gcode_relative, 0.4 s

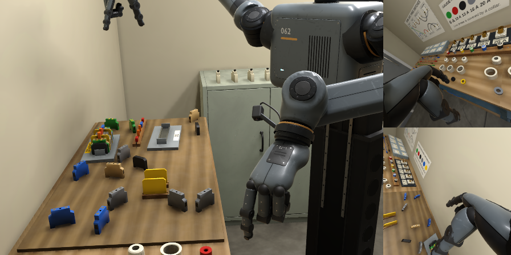R 482 -371 462, 0 0 -100, 100 0 0, 71, tips 17 -13 122, 29 105 124, 6 44 75, -13 40 67. L 580 302 172, 0 0 -100, -95 -30 0, 48, tips 17 -2 124, 27 -90 126, 6 -44 75, -13 -40 66. Base. Camera 1010 713 546, -54 -78 -33, -81 58 -5

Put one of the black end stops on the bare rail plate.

T1 G91 G1 X-0.7 Y-1.6 Z0.6 A0.0 B0.0 C0.0 S70.8
T2 G91 G1 X1.5 Y-2.1 Z0.0 A0.0 B0.0 C0.0 S48.1
M100 (base) -33.3 1.3 -5.2
